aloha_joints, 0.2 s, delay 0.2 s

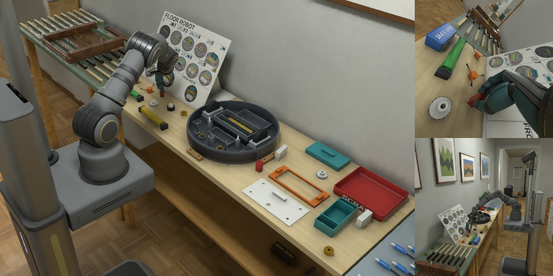R joints -13 50 25 79 12 26 -53, 509 345 46, 0 0 -100, 38 93 0, 15, tips 13 25 104, 18 53 105, 4 53 105. Torso joints 558. Base. Camera -352 -958 922, 53 61 -59, 76 -65 1
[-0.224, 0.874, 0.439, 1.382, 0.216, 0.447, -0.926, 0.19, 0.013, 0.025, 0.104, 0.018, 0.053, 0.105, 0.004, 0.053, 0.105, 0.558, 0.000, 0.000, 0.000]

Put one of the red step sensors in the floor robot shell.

[-0.132, 0.609, 0.425, 1.580, 0.292, 0.462, -0.787, 0.01, 0.014, 0.035, 0.101, 0.018, 0.048, 0.103, 0.004, 0.048, 0.104, 0.558, 0.000, 0.000, 0.000]
